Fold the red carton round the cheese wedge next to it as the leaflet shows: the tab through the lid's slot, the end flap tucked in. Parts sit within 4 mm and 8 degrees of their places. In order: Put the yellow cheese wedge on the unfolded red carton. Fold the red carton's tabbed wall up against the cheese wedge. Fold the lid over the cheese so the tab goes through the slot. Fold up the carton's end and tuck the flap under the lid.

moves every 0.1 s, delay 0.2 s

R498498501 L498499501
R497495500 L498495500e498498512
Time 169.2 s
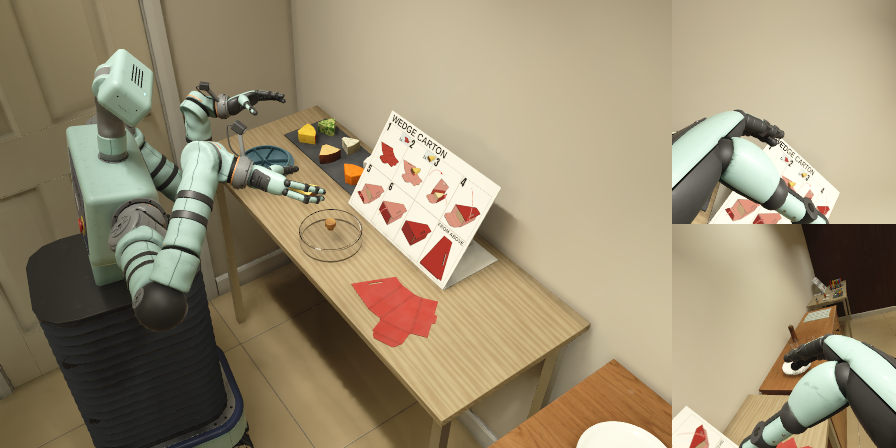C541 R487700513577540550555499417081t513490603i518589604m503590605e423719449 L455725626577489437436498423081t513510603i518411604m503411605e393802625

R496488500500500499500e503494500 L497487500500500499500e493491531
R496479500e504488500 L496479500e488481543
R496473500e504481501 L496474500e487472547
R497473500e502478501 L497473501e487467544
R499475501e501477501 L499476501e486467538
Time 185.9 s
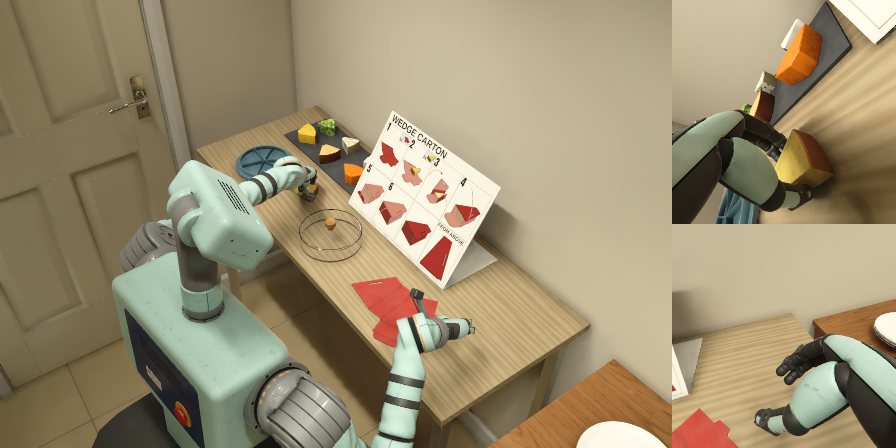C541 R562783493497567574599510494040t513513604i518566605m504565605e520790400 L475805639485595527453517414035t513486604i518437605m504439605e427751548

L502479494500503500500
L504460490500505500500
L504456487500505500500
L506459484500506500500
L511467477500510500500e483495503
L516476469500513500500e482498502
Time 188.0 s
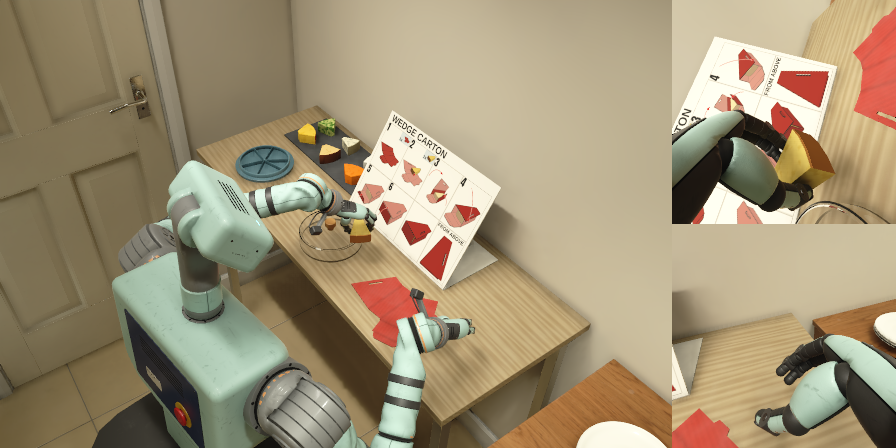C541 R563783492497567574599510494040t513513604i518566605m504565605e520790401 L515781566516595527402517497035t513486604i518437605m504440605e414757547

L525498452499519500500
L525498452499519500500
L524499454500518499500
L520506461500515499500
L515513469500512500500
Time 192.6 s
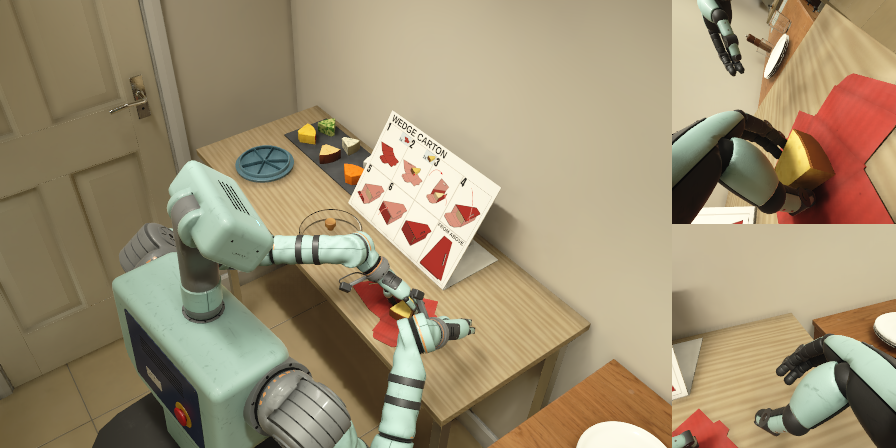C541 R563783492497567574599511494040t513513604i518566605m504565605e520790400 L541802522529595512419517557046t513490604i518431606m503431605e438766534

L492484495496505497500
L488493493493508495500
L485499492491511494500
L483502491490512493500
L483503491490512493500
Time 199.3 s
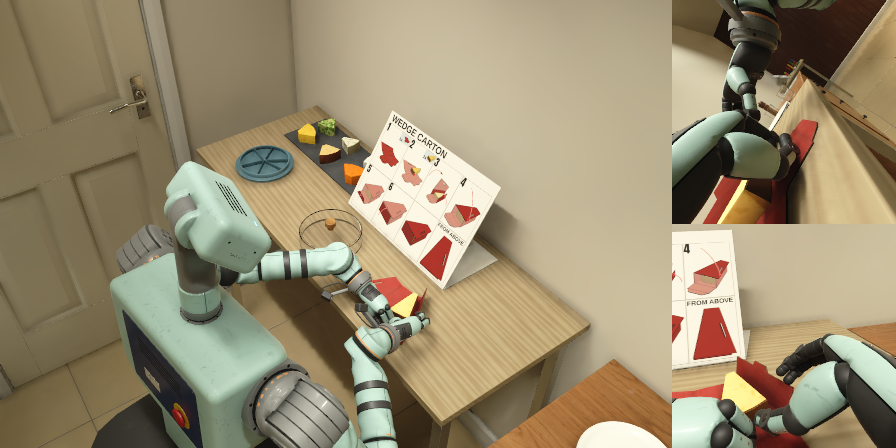C541 R540796507503561579599487507038t513513604i518566605m504561604e521790399 L531810512543587476446547570000t529444585i517465554m504466553e431776527

R525515493503494501500m500509502
R521523495503493500500m500507501
R511521499502496500500m500504500
R499514503501498500500
R489506505501497499500
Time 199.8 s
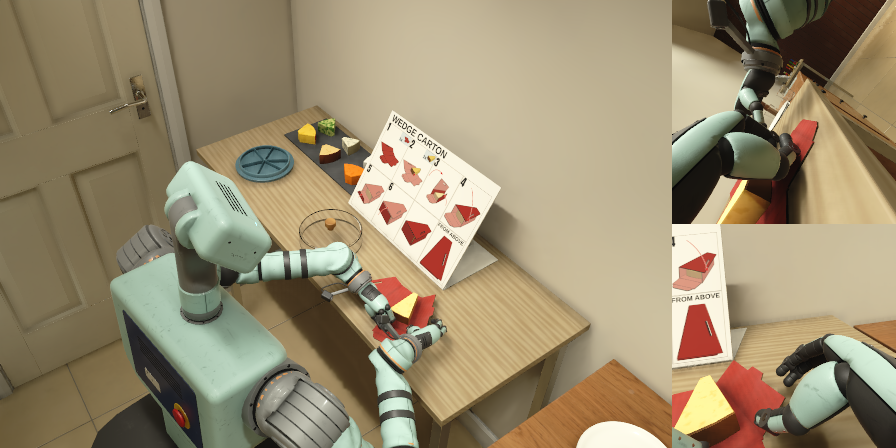C541 R551802504495559581598488514039t513513604i518566605m503564605e530786392 L531810512543587476446546570000t529445585i517465554m504466553e431776527

R484501505502495497500
R483499505504492496500e502499498
R485498505505490496500t500498500
R489497504505490496500t499497500
R492498502504492496500t499498500
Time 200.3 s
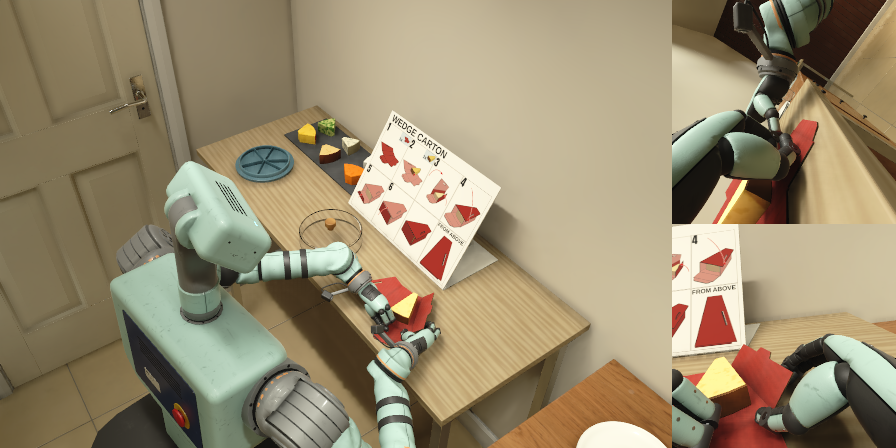C541 R546806507490556582596484522039t513515604i517566605m503566605e529786392 L531810512543587476446547570000t529445585i517465554m504466553e431776527

R495502501502495500500t500499500i501498500
R498504501499498504500
R500503501t499500500i500497500
R500502501
Rt497499500i500496500 Lt500511507
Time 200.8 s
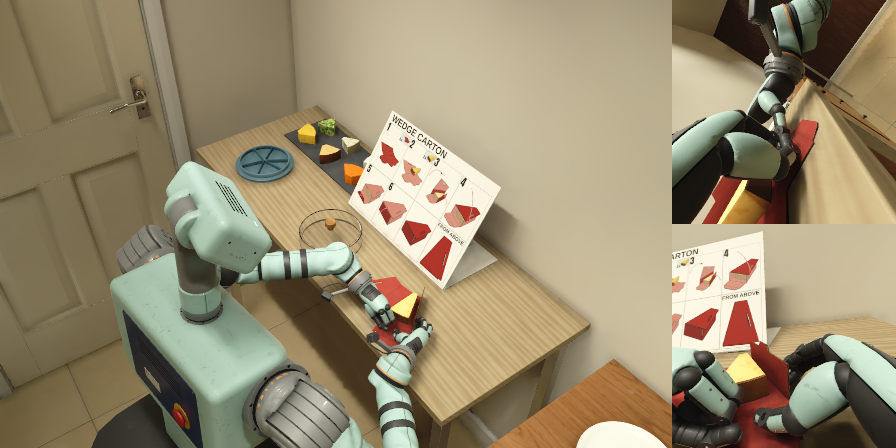C541 R542806508481552583593481533040t515514604i518568605m503566605e531785390 L531810512543587476446546570000t529445585i517465554m504466553e431776527

Rt496499500
Ri500496500 L500506500
Rt495498500i500496500 L500501500t500510507
Rt494498500i500496500 L500495500
Ri500496500 L500489500
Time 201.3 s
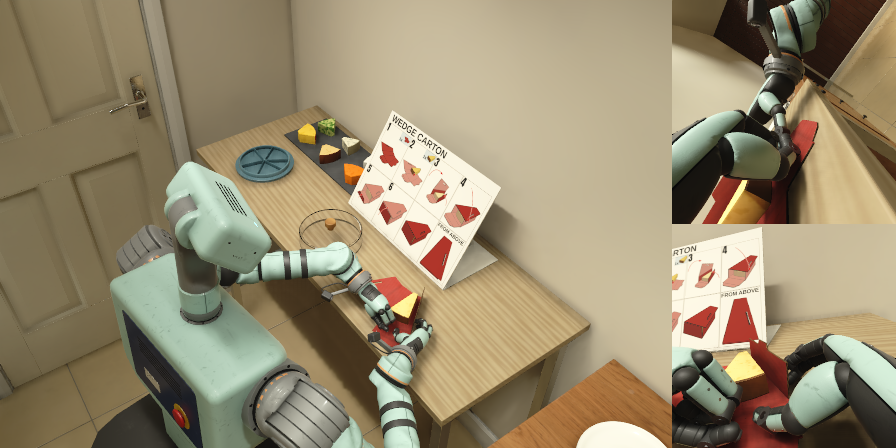C541 R542806507481552583593482533040t515514604i518567605m503566605e531785390 L531810512543587476446546570000t529445585i517465554m504466553e431776527

Rt493498500 L498484502501501499500t500507504
L492477512506503502500t500496498
Rt492499500 L487473524511505504500t500493495
L487480535512505505500t500492495
Rt492499500 L490491542510505504500t500494496
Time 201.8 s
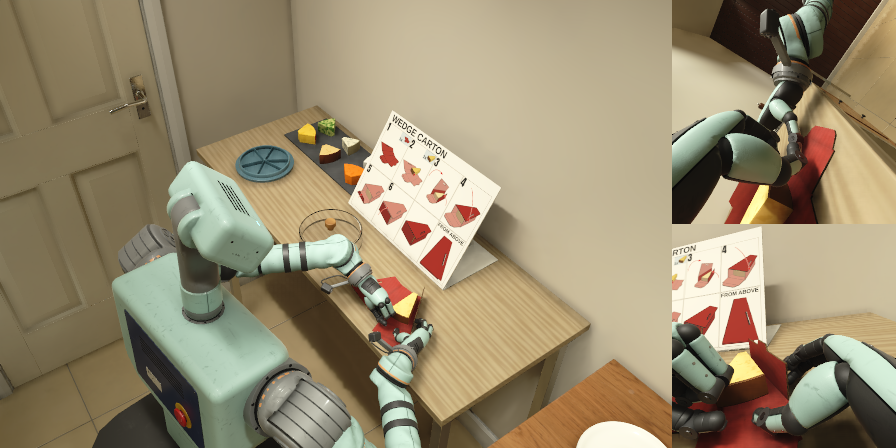C541 R542806508481552583593482533040t515513604i518566606m503566605e532785390 L530804514542588479447543573000t529454591i517465554m504466553e430773532

Rt491498500i499497500 L492497544509505504500t500497498
Rt491498500 L492498545510504504500
L492498545510504504500
Rt491498499 L493498542510504504500
Rt490498499 L495498525506502503500
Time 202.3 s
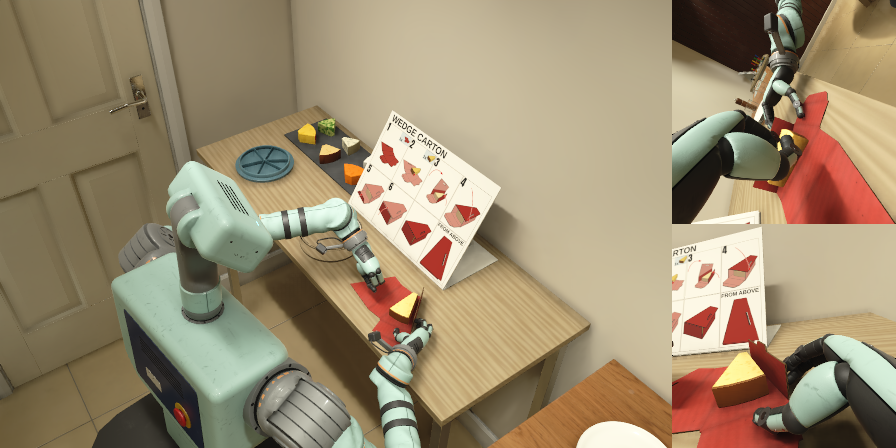C541 R542806508480552583593482533040t514513605i517565606m503566605e532785390 L524799537533594494452523585000t529446586i517465554m504466553e431761541

Ri501497499 L498499508
R499502500 L500499501501500500500
Rt490498499 L500499499
Rt489498499
hold
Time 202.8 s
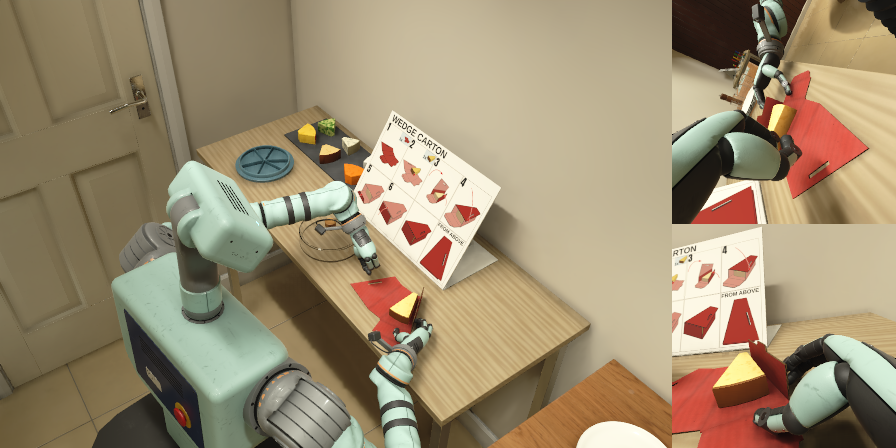C541 R542806508480552583593482533039t514513605i518565605m503566605e532785390 L522799549529596501454513588000t529446586i517465554m504466553e434756543

Rt489497499 Lt500504504i500504510m500500501
Lt498519514i500500533m500499503
Rt489497499 Lt493541520i499475550m501498506
Ri500498500 Lt488552515i498447542m501499505
Rt488497499 Lt488545505i498445520m501498506
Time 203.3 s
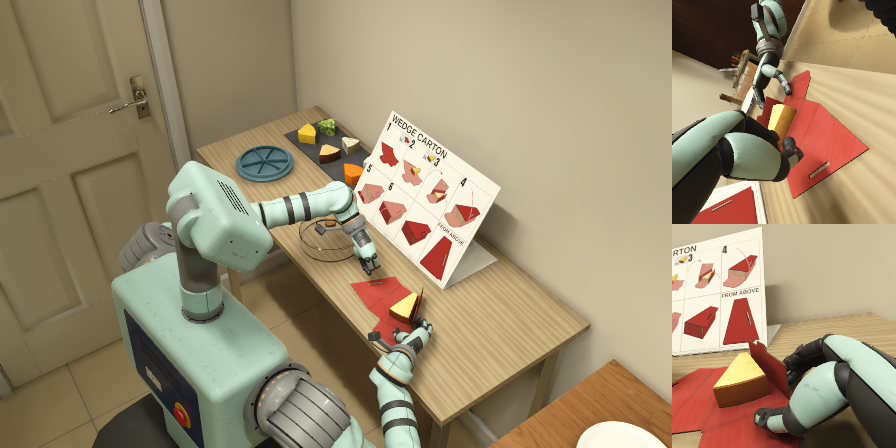C541 R542806508480552583593482533039t514514604i518565605m503566605e532785390 L522799549529596502454513588000t529451591i517470564m504466554e434756543

Lt489530497i496465500
Lt493516496i497487496
Lt496507498
Rt488496499
hold
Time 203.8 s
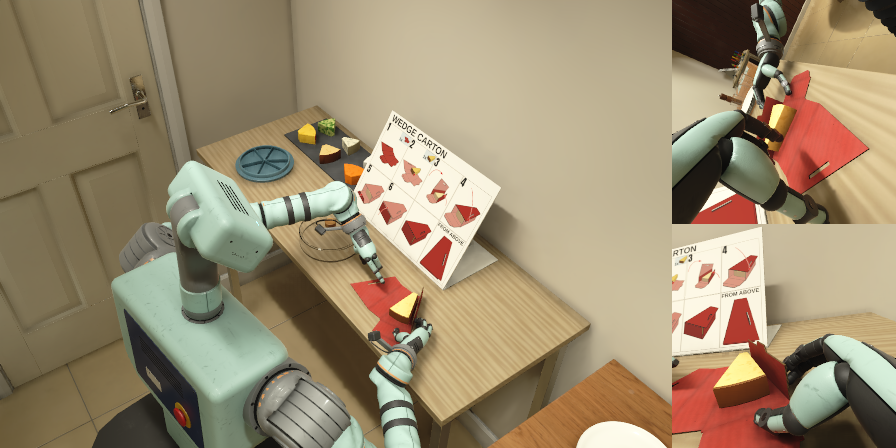C541 R542806508480552583593482533039t513514604i518565605m503566605e531785390 L522799549529596502454513588058t514509604i513413605m506464562e434756543

hold
Rt487496499
Lt500496501i500501500
L500501499t500491500i500506498
L500503499501501501500t500487495i500511491
L500504499502501501500t500486489i500509490
L500504499t500488487i500509487
Rt487495498 L500505499502500501500t500490491i500509493
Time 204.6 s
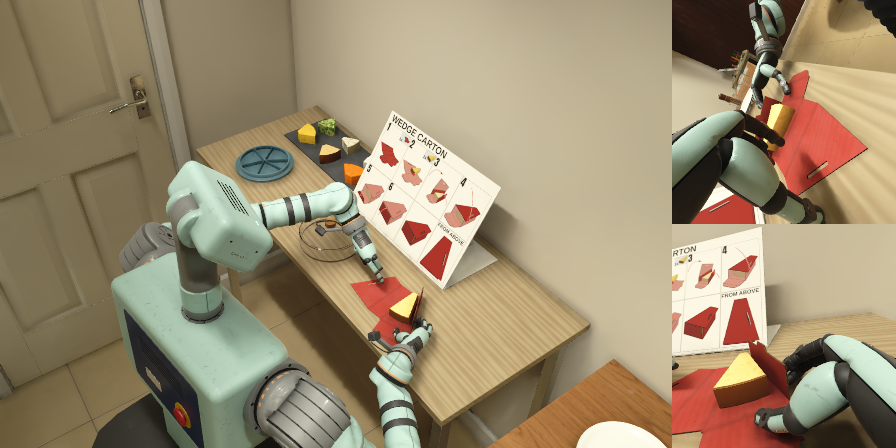C541 R542806508480552583593482533039t513514605i518565605m503566605e532785390 L522800549529596502455511588042t513499602i513426601m506464562e435756543

L501505499502501501500t501489495i501510496
L501504499t500498500i500501500
Ri500498500 L500504499502501500500t500500499i500501499
L500505498t500497499i500503499
Rt486496499 L500505498502500501500
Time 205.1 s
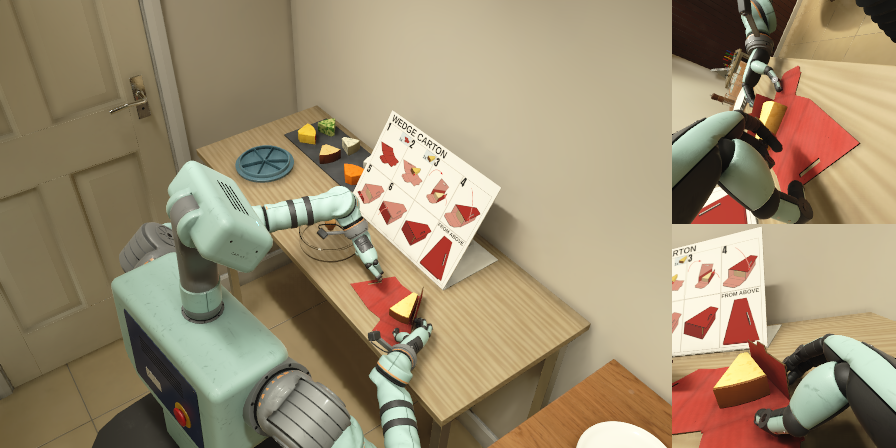C541 R542806508480552583593482533040t513513604i518565605m503566605e531785390 L523803548528596505456509589024t513486591i513435592m506464562e436757542

Ri501499500 L500504499
Rt486495499 L501504499502501501500i500501500
L501504498t500496499i501506498m500500499
L501504498501501500500t500500501i500501500m499500500
L500503499501501500500i500499501
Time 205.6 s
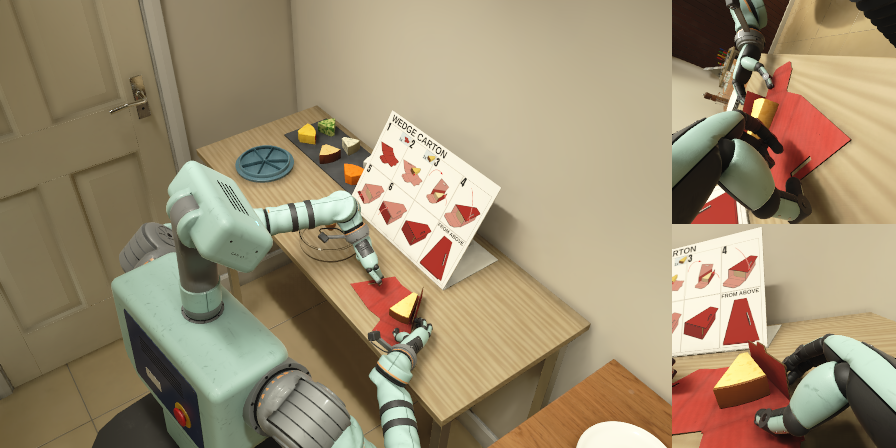C541 R542806508480552583593482533040t513513604i518565605m503566605e531785390 L523806548526596508457505590019t513482590i514439591m506464562e437758541

Lm500500501
hold
Ri500499500
hold
L500501500
L501505500501499500500
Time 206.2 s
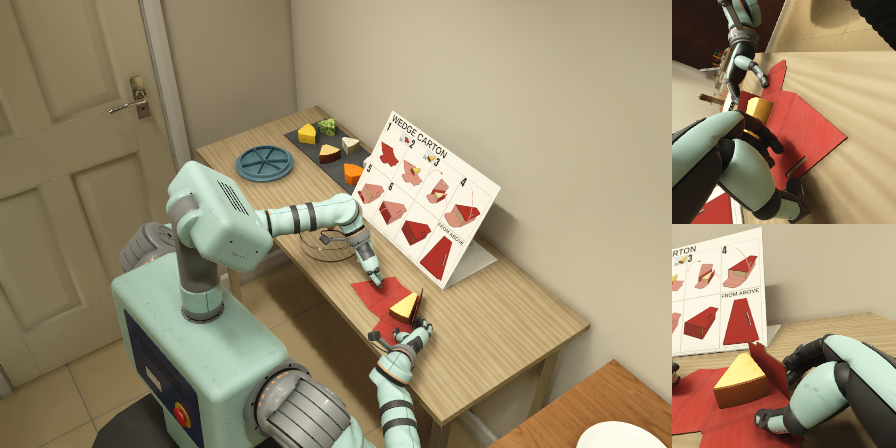C541 R542806508480552583593482533040t513513604i518565605m503566605e531785390 L524808548526596508458504590019t513482591i514439592m505464563e437758541

L501507499
Rt486494498 L500506498
Ri500499500 L500503497
L500503495
L500503494t501499499
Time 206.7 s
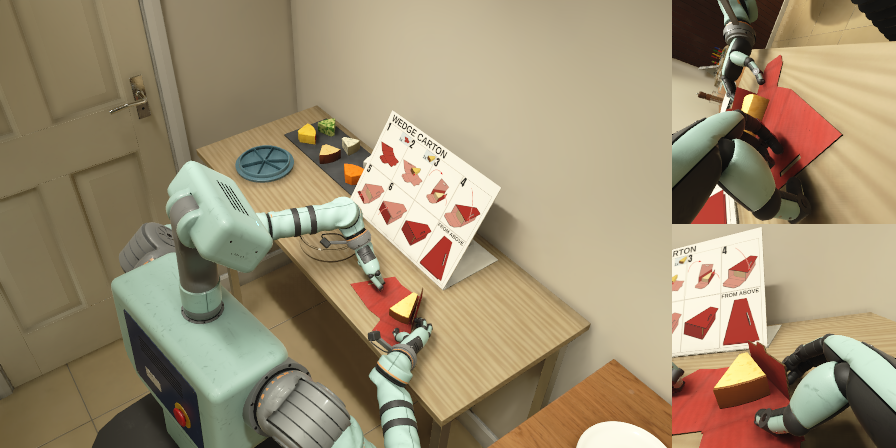C541 R542806508480552583593482533040t513513604i518566605m503566605e531785390 L524810547527596509457503590018t513482591i514440591m505464563e438759540

Rt487494499 L501502493
L501500495i499497502
L500498496i499496503
Rt487493499 L501494496i499495502
L501491496i499495502
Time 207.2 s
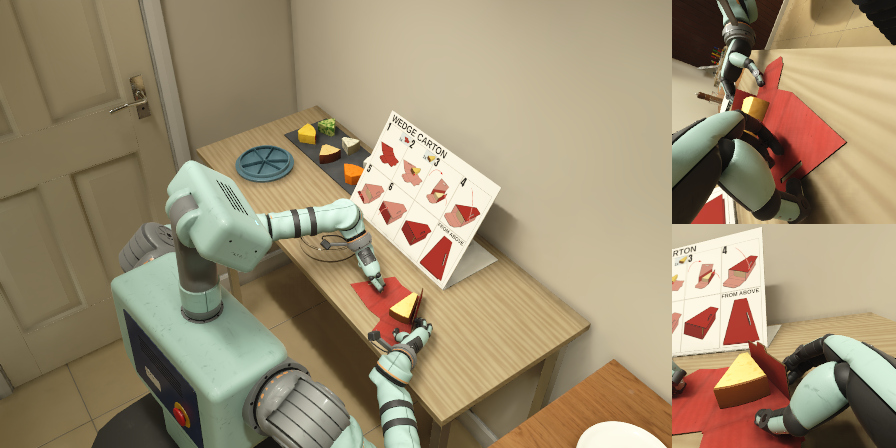C541 R542806508480552583593482533040t513513604i518566605m503566605e532785390 L524810546526596509457503590018t513483591i514442590m505464563e438760540

Rt488493499 L501489496
L502488495t501497498i500501499
L504487494
L505486493t501496498i500502499
L506485491t501495498
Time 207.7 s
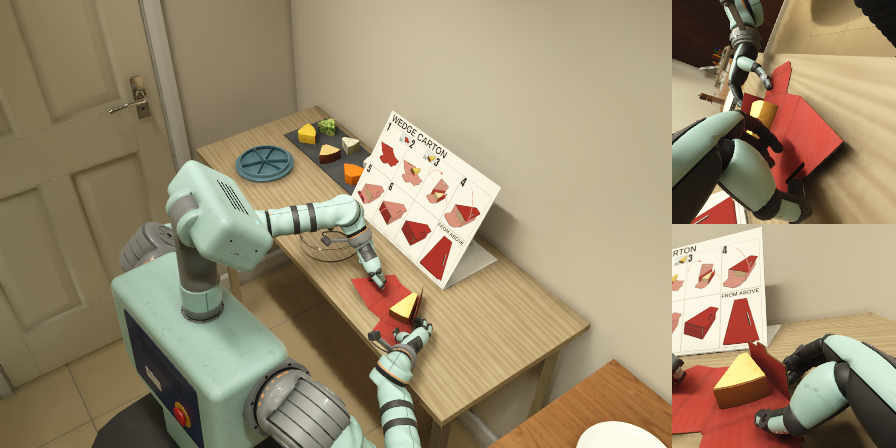C541 R542806508480552583593482533040t513513604i518566605m503566605e532785390 L525805545526596510457503590022t514485591i514438592m505464563e437758541

Rt489493499 L507486489t501494498i500501500
L508487489t501494498
L509489489t501494498
L507494491t502494499
L503497495t502494499
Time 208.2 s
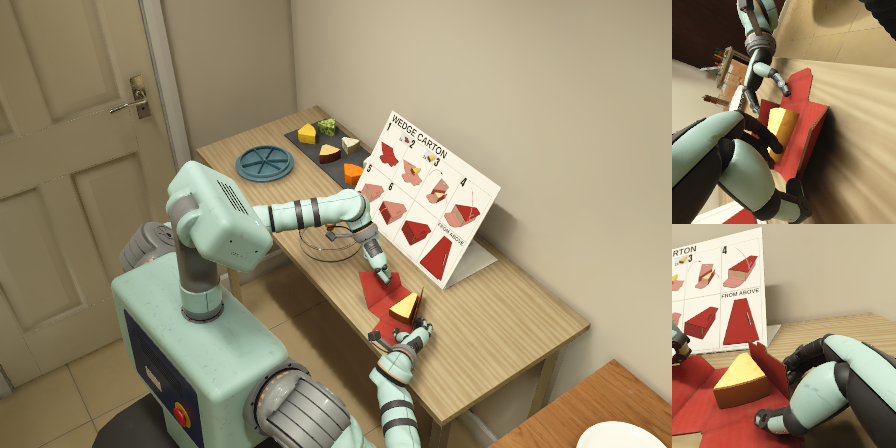C541 R542806508480552583593482533040t513513604i518566605m503566605e532785390 L529798541526596510457503590019t513483589i514439592m505464563e440755542

Rt489493499
Lt501498500
Rt490494499 Lt500500501
Lt499501501i500501500
L500498499499498500500t499503501i501505500
